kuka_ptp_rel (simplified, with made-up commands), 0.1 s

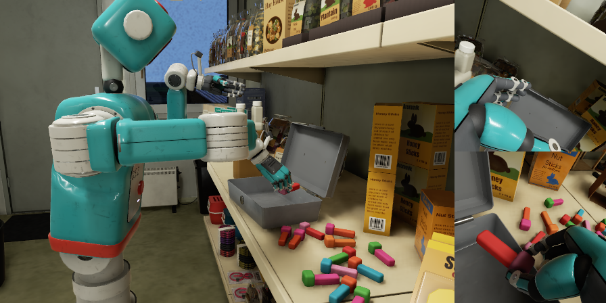R joints 100 -6 -98 81 -126 85 -32, 404 112 91, 26 44 -86, 70 -70 -14, 9, tips 12 18 82, 9 45 83, 4 30 42, -7 29 37, -14 28 34. L joints 29 58 51 140 69 -98 111, 291 277 324, 80 -57 -19, -56 -82 10, 63, tips 10 8 81, 14 -69 82, 3 -70 83, -8 -70 80, -19 -69 68. Torso joints 261. Camera 282 -655 340, -1 98 -21, 100 1 0

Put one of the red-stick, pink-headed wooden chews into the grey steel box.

R: PTP_REL {A1 -4.72, A2 -2.37, A3 1.11, A4 -3.47, A5 -4.62, A6 -1.40, A7 -3.06}
R: GRIP(0.0)
L: PTP_REL {A1 -0.34, A2 -0.57, A3 0.13, A4 0.32, A5 -0.28, A6 -0.04, A7 -0.25}
SET_torso({t1 1.9})
